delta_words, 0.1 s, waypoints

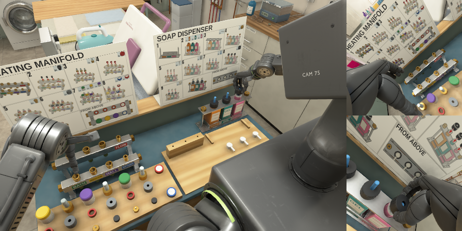R 316 622 831, 1 100 1, -46 0 89, 32, tips 12 16 104, 18 61 106, 4 61 105, -11 55 102, -23 56 92. L -253 462 335, 0 100 0, 46 0 -89, 81, tips 13 10 103, 18 -89 104, 3 -90 105, -11 -90 102, -24 -88 86. Base. Camera 794, 1 69 72, 100 -1 0

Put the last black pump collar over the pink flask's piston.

R down 22 tipaway 0 close 14t500510499i500495499m500495499r500500500l500500500 L left 1 away 1 tipaway 0 B500500500
